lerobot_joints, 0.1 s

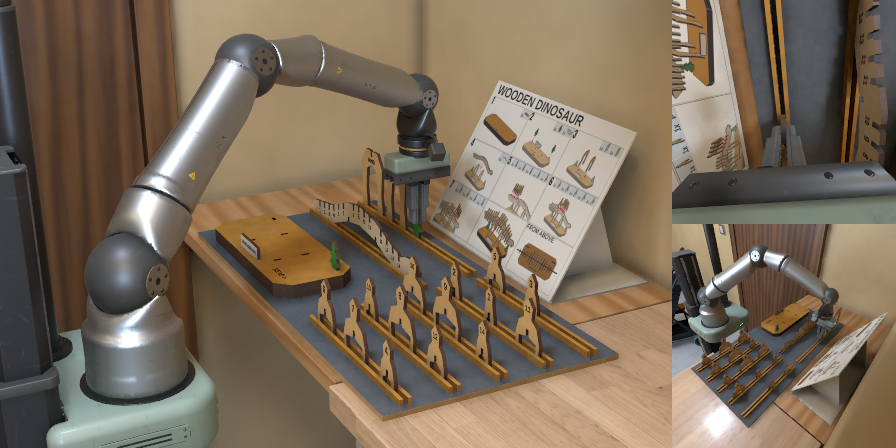R joints -36 47 -24 70 19 67 101, 631 239 60, 0 0 -100, -100 0 0, 5. Torso joints 513. Base. Camera -283 -1441 750, 38 86 -34, 91 -42 -3
{"j1.pos": -35.6, "j2.pos": 46.7, "j3.pos": -24.3, "j4.pos": 69.7, "j5.pos": 19.0, "j6.pos": 67.3, "j7.pos": 101.0, "grip.pos": 5, "t1.pos": 513.1, "forward.pos": 0.0, "left.pos": 0.0, "turn_left.pos": 0.0}

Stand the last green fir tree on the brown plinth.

{"j1.pos": -36.2, "j2.pos": 44.8, "j3.pos": -24.8, "j4.pos": 68.2, "j5.pos": 18.2, "j6.pos": 70.6, "j7.pos": 102.0, "grip.pos": 0, "t1.pos": 513.2, "forward.pos": 0.1, "left.pos": -0.1, "turn_left.pos": 0.0}
